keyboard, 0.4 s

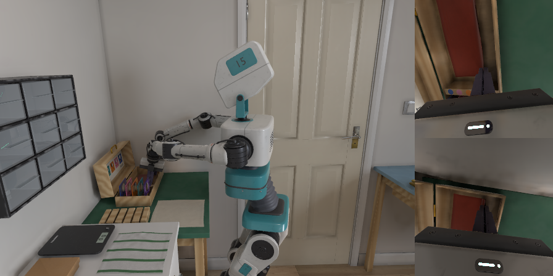R -362 671 1623, -22 97 10, 98 22 2, 2. L -360 672 1423, -24 97 7, 97 24 2, 2. Base. Camera 700, -1 27 96, 100 3 0

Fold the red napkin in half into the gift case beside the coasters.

R> d2 f4 x2 L> d2 f4 x2
